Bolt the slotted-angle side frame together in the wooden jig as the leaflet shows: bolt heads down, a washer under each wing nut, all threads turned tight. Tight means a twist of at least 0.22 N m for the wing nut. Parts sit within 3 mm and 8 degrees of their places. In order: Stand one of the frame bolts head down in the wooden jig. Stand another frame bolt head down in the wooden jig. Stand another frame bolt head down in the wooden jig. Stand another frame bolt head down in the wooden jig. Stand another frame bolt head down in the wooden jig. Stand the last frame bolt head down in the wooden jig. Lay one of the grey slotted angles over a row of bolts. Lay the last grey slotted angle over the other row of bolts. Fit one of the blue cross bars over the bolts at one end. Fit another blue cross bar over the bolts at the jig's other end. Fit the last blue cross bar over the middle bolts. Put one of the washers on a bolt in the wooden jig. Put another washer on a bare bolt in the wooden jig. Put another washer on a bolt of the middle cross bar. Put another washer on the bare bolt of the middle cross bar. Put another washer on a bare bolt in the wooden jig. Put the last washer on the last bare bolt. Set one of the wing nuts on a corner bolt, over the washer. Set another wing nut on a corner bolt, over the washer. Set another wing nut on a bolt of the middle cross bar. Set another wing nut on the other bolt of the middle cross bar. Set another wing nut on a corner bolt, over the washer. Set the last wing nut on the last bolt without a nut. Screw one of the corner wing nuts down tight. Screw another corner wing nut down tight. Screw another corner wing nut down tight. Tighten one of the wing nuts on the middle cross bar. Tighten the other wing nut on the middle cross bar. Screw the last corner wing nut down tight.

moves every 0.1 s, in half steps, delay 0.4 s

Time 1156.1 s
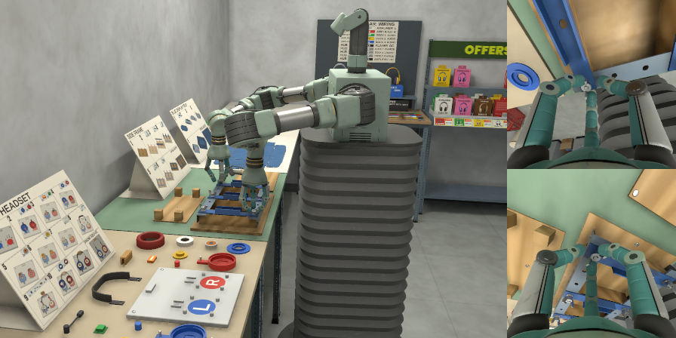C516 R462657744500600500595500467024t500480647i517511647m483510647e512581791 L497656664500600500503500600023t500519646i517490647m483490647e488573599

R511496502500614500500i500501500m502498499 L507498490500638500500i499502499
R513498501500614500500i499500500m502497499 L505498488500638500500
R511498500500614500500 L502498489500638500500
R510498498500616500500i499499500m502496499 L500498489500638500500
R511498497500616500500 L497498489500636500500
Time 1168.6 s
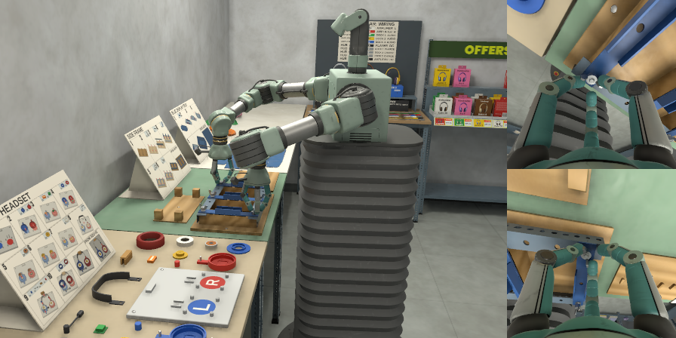C516 R464657745500600500553500585023t500479647i516509647m485511646e511574792 L499657662500600500417500555023t500520647i516489646m484491646e493586594

R507498504500564500500t500505498 L498498493499618499500i502503500
R507498504500580500500t500506498 L498500493500606500500
R507500504500586500500m497495500 L497500494500594500500t500496498
R509500502503584500500m496495500 L498498496500584500500i504506499
R509498502503580500500t500507498m496494500 L498498496500576500500t500495498i504506500
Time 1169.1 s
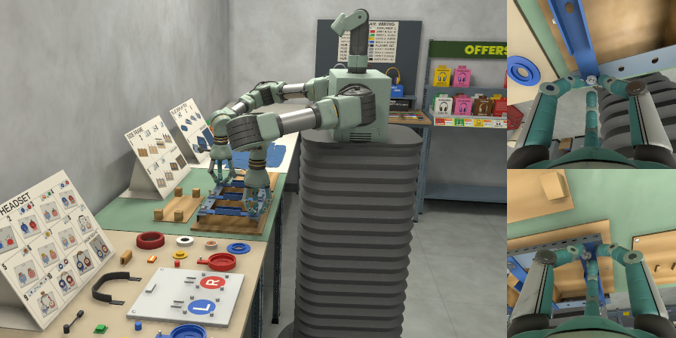C516 R464657745500600500580500560023t500479647i516509647m485511647e512576792 L499657660500600500500500600023t500520647i515488647m484491646e490575595

R509500502501574499500t500507497m495493500 L498498496499572499500t500494498i505506500
R507500504500568500500t500508497 L499498499499566499500i506507500
R507500504500564500500 L500498497499560499500t500493497
R507500504500558500500t500509497m494492501 L500498497500554500500t500492497
R507500504501552499500m493491501 L500498497500550500500i508508501
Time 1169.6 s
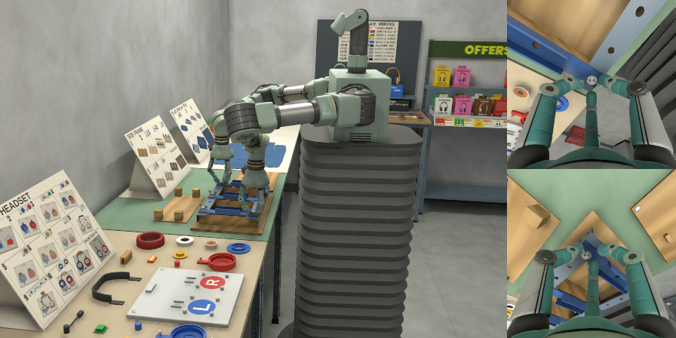C516 R466657744500600500600500504024t500479647i516509647m486513646e513579793 L497657659500600501563500578023t500522647i513487646m484491646e488567597

R507500504501548499500 L500498497499546501500t500491497
R509500505501544499500t500510496m492490500 L501498499499542501500t500490496i509509501
R509500505501532499500 L503498497499528501500
R507500507t500511495m491489500 Lt500489496i510510501
L503498497500506500500t500488496i511510501
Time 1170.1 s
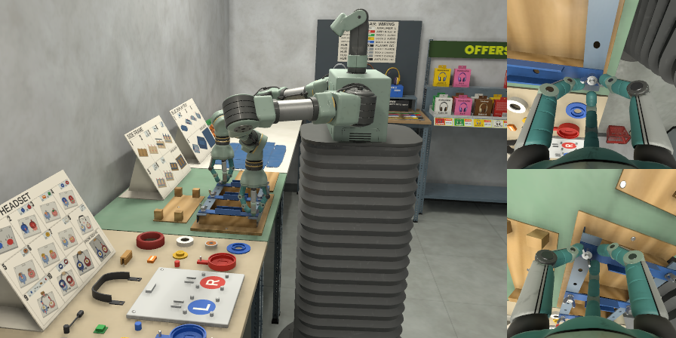C516 R466657743500600499593500462024t500479647i516509647m487514647e514583794 L496657659500600501590499544024t500522647i513487646m484491646e487562600

Rt500512495m490488500
Lt500487495i512511501
R507498507501496499500m489487500 L504498496499494501500
R505498510501456499500t500512495 L507498495499454501500t500487495i513512501
R502492513501418499500t500513495m489486501 L510492495499416501500t500487495i513513501
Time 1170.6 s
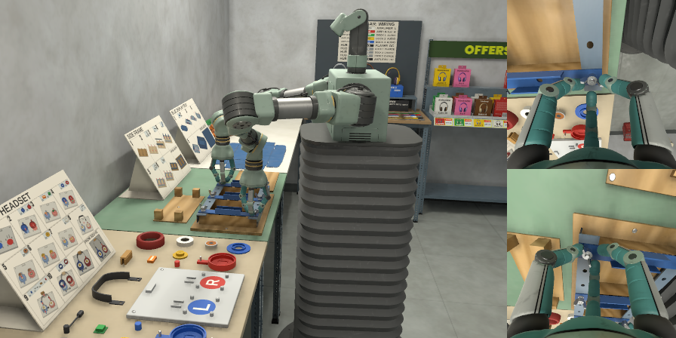C516 R466657743500600499586500449024t500479647i516509647m487514646e515584793 L496657660500600501595500530023t500522647i512486646m484491646e487560601

R502478510501426499500m489485500 L508474497500420500500t500487495i513513501
R504462504500456500500m492487499 L501454501500450500500i510513500
R510448495501472501500m495489498 L492446503500462500500t500490495
R515444487500466503500m497489498 L485450505500452500500t500495497i504510498
R520462475500450500500t500499501m502497499 L478472504500430500500t500507503i495497499
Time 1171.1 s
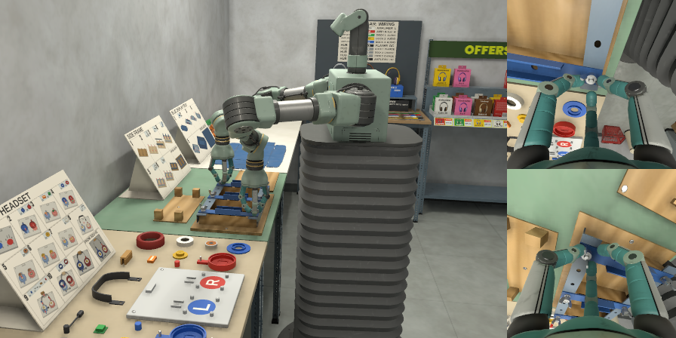C516 R466657744500600500598500478024t500481647i516509647m480509647e514582794 L497657659500600500581500559023t500518647i519491647m484491646e487562599

R524482468500436500500t500491503m506506500 L466488504500410500500t500510504i492493499
R529494459501420499500t500490504m506508501 L459498506500394500500i492493500
R536498455500408500500m505508500 L456498506500384500500i494493500
R542498452500400500500m504506500 L456498506499378501500t500502501
R542496452500398500500 L456498506499376501500
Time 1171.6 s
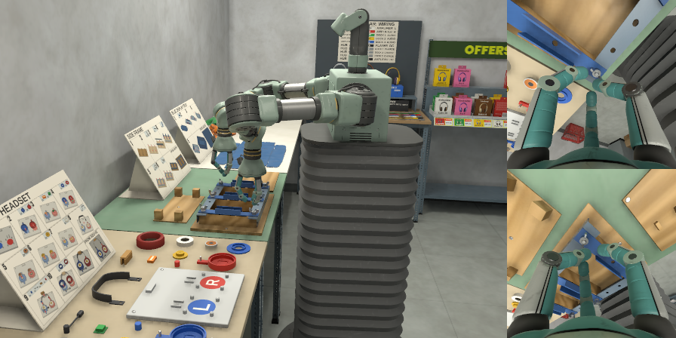C516 R469648742500600500599500510020t500490644i516509647m476499646e514575795 L494648660500600500549500587021t500513644i524499647m484491646e489560596

R542496452500398500500 L456496506499376501500
R542498452499398499500 L455496508501378501500
R542498452499396499500 L455498508501378501500
R540498450500396500500 L455500508500378500500
R540496450500396500500 L456498506499378501500
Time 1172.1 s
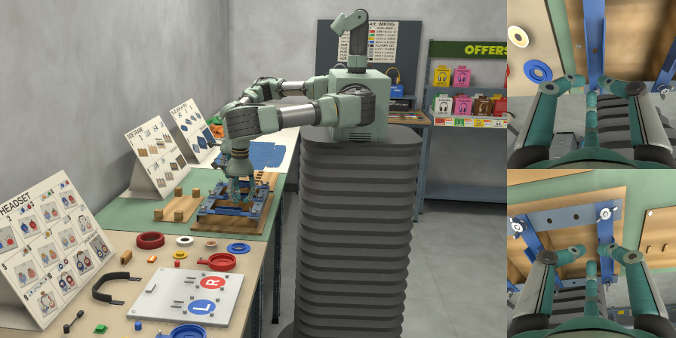C516 R476648732499600501567500574022t500481647i516509647m483510647e511571792 L484648661500600500461501592022t500519647i517491647m484491646e489568594

R542498452500396500500 L458498507499376501500
R542496452500396500500 L455498508499376501500
R542498452500396500500 L455498508500376500500
R539500452500396500500 L455500508501378501500
R539502452500396500500 L455502508501378501500
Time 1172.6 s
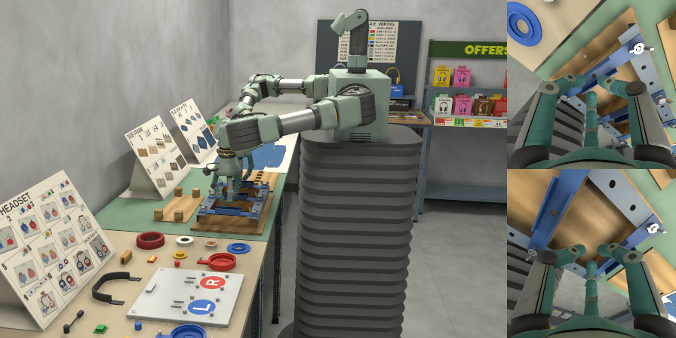C516 R485648721499600500493500600022t500481647i516509647m483510647e506567786 L473648663500600500402500521022t500519647i517490647m484491646e490575596

R539504452500398500500 L458506507499378501500
R541508453500400500500 L456508506499378501500
R539510457501408499500 L458510507499384501500
R534510463500418500500 L463510507500394500500
R527508471499438499500 L473506505500418500500
